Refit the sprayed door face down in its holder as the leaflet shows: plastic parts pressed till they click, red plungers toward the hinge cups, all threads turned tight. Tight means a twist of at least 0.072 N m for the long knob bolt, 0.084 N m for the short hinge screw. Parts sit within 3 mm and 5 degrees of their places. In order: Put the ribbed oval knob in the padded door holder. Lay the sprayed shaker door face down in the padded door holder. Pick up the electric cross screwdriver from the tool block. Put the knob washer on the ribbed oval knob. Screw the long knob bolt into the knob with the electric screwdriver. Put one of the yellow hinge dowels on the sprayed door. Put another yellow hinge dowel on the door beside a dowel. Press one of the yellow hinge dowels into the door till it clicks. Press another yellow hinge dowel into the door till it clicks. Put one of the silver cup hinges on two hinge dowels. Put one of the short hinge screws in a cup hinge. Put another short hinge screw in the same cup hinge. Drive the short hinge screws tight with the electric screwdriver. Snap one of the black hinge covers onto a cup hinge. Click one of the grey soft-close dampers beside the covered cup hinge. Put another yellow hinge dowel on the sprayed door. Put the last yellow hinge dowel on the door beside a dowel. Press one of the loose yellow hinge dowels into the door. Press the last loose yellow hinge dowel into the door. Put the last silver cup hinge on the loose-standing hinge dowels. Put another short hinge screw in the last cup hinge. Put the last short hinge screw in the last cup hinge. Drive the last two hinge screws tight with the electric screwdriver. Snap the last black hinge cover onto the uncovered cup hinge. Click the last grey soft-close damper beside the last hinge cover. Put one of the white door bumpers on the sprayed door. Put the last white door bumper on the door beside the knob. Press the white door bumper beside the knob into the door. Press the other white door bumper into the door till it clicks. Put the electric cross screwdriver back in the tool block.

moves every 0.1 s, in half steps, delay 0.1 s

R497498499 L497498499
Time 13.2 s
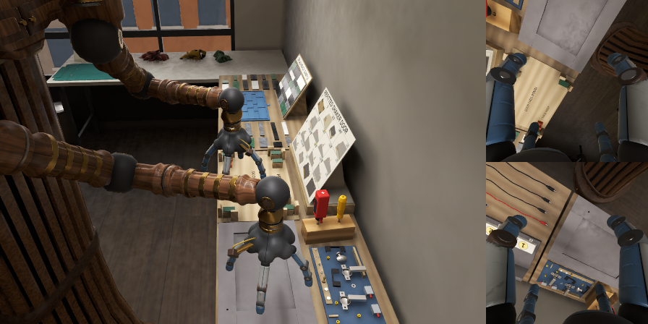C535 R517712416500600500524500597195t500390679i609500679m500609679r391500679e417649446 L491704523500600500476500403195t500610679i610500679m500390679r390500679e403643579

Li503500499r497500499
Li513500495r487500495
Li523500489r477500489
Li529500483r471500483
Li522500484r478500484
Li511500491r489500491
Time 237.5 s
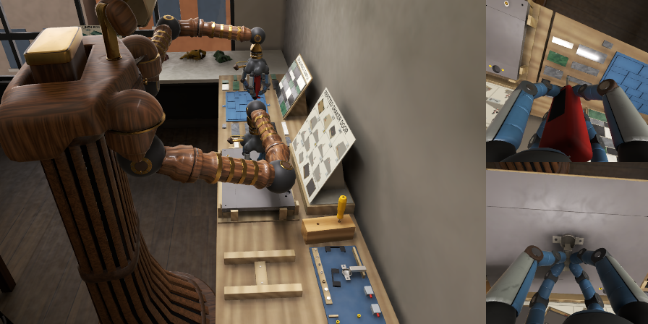C535 R512749594500600500563501578012t500484675i517505675m503516676r485494675e528686490 L515706702499600499407499538035t500529677i530497677m502474676r474498676e413620684

Lt498476486
Lt498476486
Rt500503498i491496494r509504495 Lt498476486
Rt500499500i496496497m497496497r503504498 Lt498476486
Rt500489503i508496501m497508501r491504502 Lt498476486
Rt500483504i517496504m497518504r482504504 Lt498476486
Rt500485503i518497504m497519504r481504504 Lt498476486
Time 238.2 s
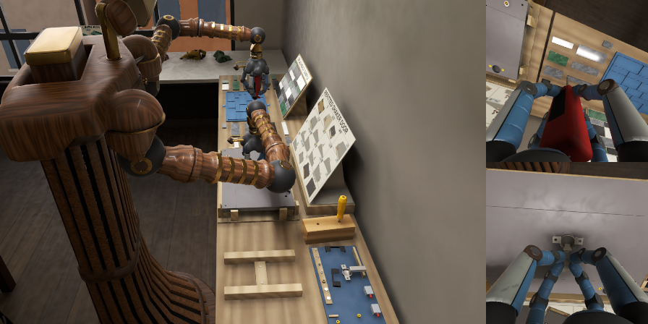C535 R512749594500600500563500578017t500481676i517503674m502517675r483495675e528686490 L515706702499600499407499538035t500529677i530497677m502474676r474498676e413620684

Rm499512502r488503502 Lt498476486
Rr495502501 Lt498476486
Rt500499500 Lt498476486
Lt498476486
Lt498476486
Lt498476486
Lt498476486
Lt498476486
Lt498476486
Lt498476486
Lt498476486
Lt498476486
Lt498476487
Lt498476487
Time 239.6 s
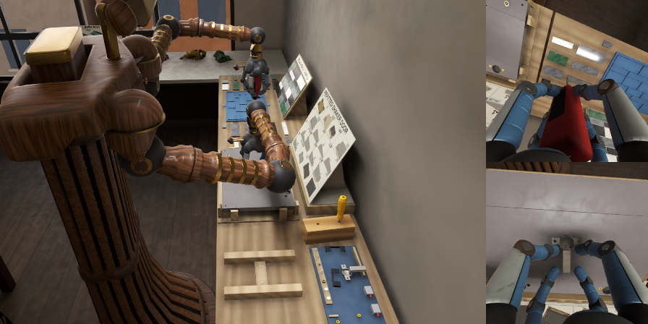C535 R512749594500600500563501578050t500465679i535500678m500535679r465500679e528686490 L515706702499600499407499538035t500529677i530497677m502474676r474498676e413620684

Lt498476486
Lt498476486
R499484496 Lt498476486
R499468496e506480506 Lt498476486
R497456499e509474507 Lt498476486
R497454499e506476511 Lt498476486
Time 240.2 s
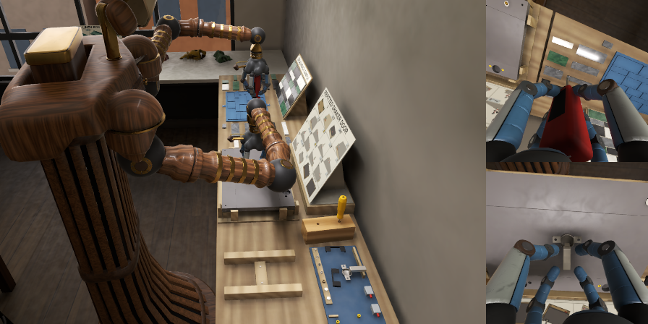C535 R513745594500600500563500578050t500465679i535500678m500535679r465500679e528684491 L515706702499600499407499538035t500529677i530497677m502474676r474498676e413620684

R499460496 Lt498476486
R497470497 Lt498476486
R497484499 Lt498476486
Lt498476486
Lt498476486
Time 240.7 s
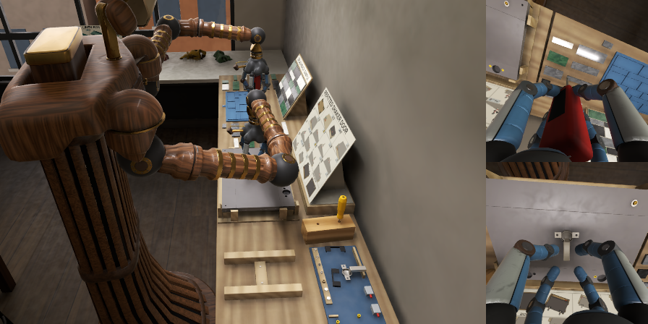C535 R512737594500600500563500578050t500465679i535500678m500535679r465500679e530680491 L515706702499600499407499538035t500529677i530497677m502474676r474498676e413620684

R499498496 Lt498476486
Lt498476486
Lt498476486
Lt498476486
Lt498476486
Lt498476486
Lt498476486
Lt498476486
Lt498476486
Lt498476486
R497482497 Lt498476486
R499466496t500502500i499500500m500498500r503500500 Lt498476486
R499466498t500501500m500499500r502500499 Lt498476486
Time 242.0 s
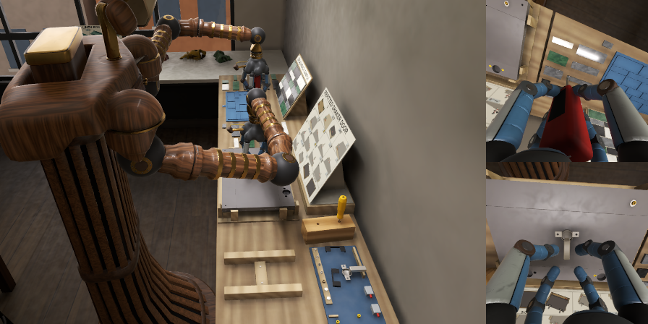C535 R512734594500600500563500578050t500465679i535500678m500535679r465500679e530679492 L515706702499600499407499538035t500529677i530497677m502474676r474498676e413620684

R499482498t500505498i493500498m500493498r508500497 Lt498476486
R501514497500502500500t500503500i497500500m500497500r502500500 Lt498476486
R503540497t500502499i497500499m500497499r503500499 Lt498476486
R501544496t500499501i501500501m500501501r498500501e496514499 Lt498476486
R499530496t500501499i497500499m500497499r503500499e497510499 Lt498476486
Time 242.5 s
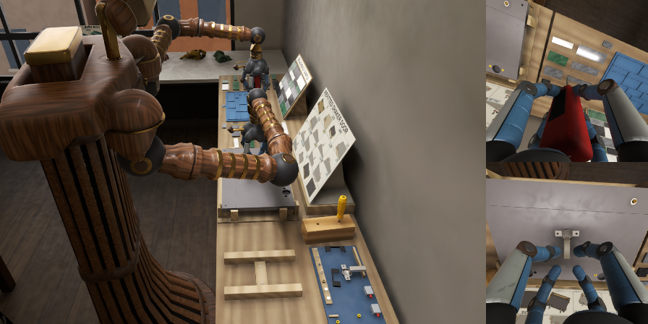C535 R513737594500600499563501577041t500470678i531500678m500530678r470500678e530680492 L515706702499600499407499538035t500529677i530497677m502474676r474498676e413620684

R499514496t500506498i491500497m500491497r509500497e496508501 Lt498476486
R497504499t500499500i500500501m500500501r499500500e497504503 Lt498476486
Rt500503499i496500498m500496498r504500498 Lt498476486
Rt500497502i505500502m500505502r494500502 Lt498476486
Lt498476486
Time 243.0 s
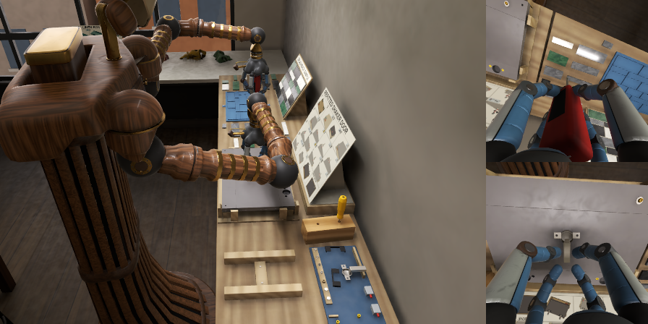C535 R513740594500600500563500577034t500472677i526500677m500526677r474500676e529681491 L515706702499600499407499538035t500529677i530497677m502474676r474498676e413620684

Lt498476486
Rr498500501 Lt498476486
Lt498476486
Lt498476486
Lt498476486
Lt498476486
Lt498476486
R499500496 Lt498476486
R499514496 Lt498476486
R499530496502502499500 Lt498476486
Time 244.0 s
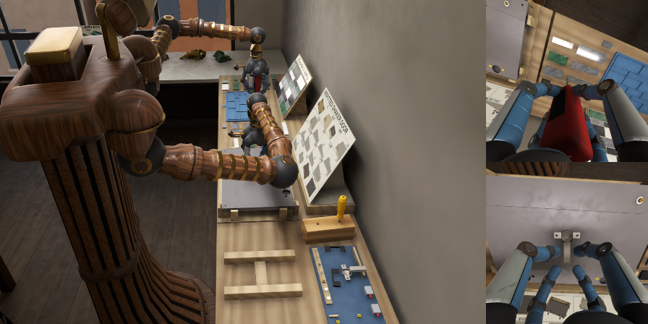C535 R513741594500600500563500577041t500470679i531500678m500530679r469500678e529681491 L515706702499600499407499538035t500529677i530497677m502474676r474498676e413620684

R497534497 Lt498476486r534500479
R499528496 Lt498476486
R497524497 Lt498476486
R497522497 Lt498476486
R499512498 Lt498476486m501535476
